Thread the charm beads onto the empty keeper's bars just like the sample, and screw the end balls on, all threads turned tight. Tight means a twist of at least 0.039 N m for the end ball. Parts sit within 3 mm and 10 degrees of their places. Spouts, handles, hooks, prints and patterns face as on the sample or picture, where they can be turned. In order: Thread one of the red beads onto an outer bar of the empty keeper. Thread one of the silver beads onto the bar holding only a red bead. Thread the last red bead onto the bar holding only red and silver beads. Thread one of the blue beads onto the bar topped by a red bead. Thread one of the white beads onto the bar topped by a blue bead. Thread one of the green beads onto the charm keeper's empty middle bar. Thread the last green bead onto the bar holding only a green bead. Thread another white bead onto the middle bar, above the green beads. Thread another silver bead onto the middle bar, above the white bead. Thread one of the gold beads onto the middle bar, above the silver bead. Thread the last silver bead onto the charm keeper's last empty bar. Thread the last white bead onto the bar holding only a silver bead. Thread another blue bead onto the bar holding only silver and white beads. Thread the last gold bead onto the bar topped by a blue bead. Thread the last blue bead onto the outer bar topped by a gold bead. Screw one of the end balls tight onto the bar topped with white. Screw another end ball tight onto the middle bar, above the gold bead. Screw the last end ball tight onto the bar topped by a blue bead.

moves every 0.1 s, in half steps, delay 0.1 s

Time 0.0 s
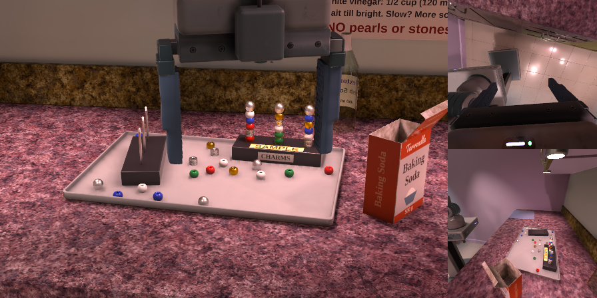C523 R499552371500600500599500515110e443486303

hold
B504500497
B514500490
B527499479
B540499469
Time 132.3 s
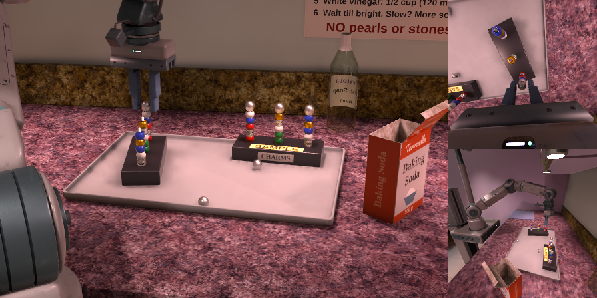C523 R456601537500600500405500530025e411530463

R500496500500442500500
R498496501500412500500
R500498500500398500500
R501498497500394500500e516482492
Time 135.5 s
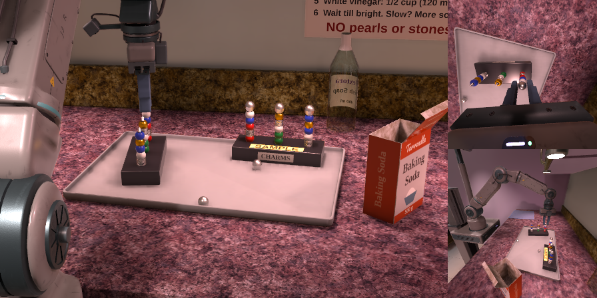C523 R456600537500600500491500600018e444513454

R500500500500500500497
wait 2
R500500500500516500500
R500500500500542500500
R500502500500566500500
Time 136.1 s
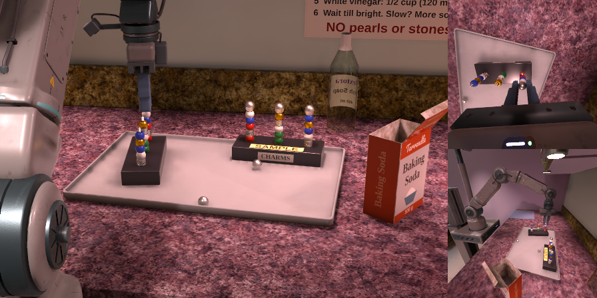C523 R456600537500600500495500600017e444513454

R500502500500584500500
R500502500500592500500
R500502500500596500500
R500502500500596500500e470506504
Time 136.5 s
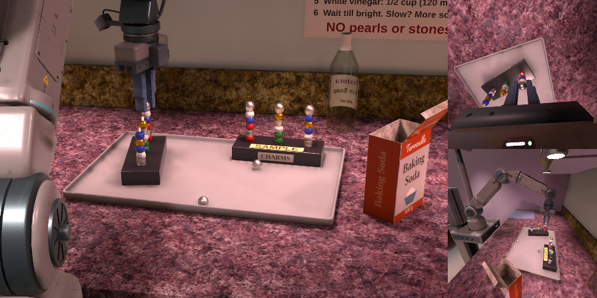C523 R456600537500600500551500586017e440513455

R500502500500596500500
R500502500500596500500
R500502500500596500500
R500502500500596500500
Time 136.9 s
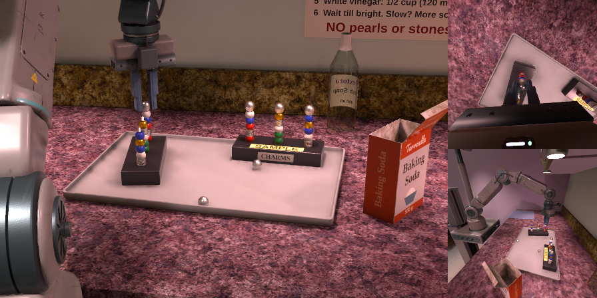C523 R456600537500600500595500530017e435514456

R500502500500596500500
R500502500500592500500
R500502500500584500500
R500502500500566500500e478510506
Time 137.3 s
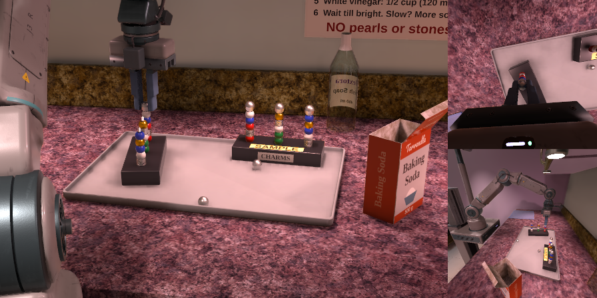C523 R456600537500600500592500461017e430516457

R500502500500546500496
R500502500500526500508
hold
hold
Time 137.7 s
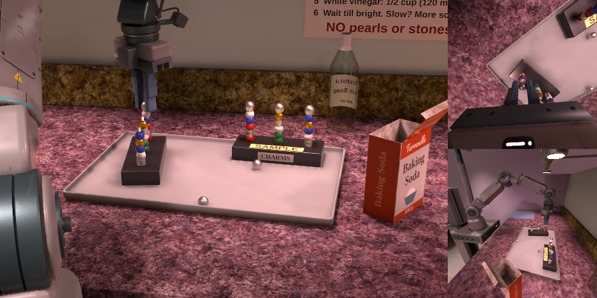C523 R456600537500600500572500430017e427517457

hold
hold
R500502500500502500492
R500502500500506500500
R500502500500510500500
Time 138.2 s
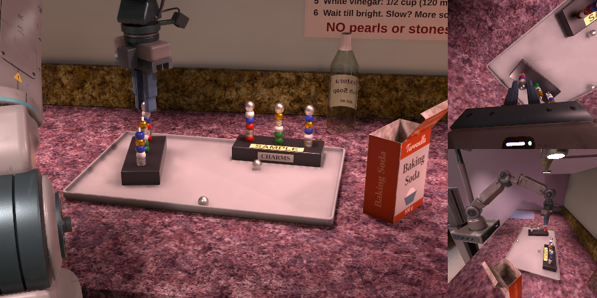C523 R456600537500600500571500429017e427517457

R500502500500512500500
R500502500500510500500
hold
hold
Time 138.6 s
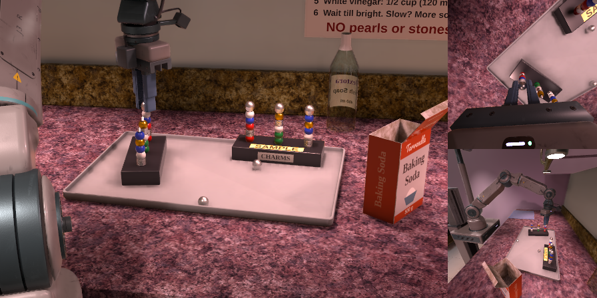C523 R456600537500600500566500425017e427517457

R498502501500502500511
hold
R500502500500500500500
hold
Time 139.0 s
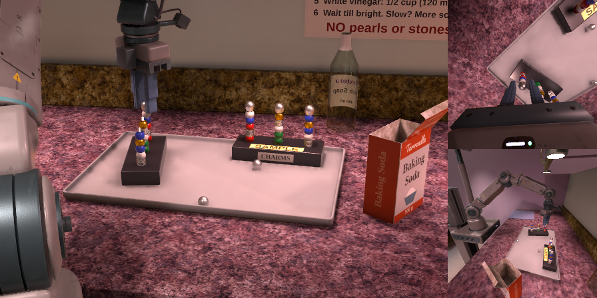C523 R456600537500600500566500425028e426518458

R502496499
R500486500
R502474499
R515462493500498500500
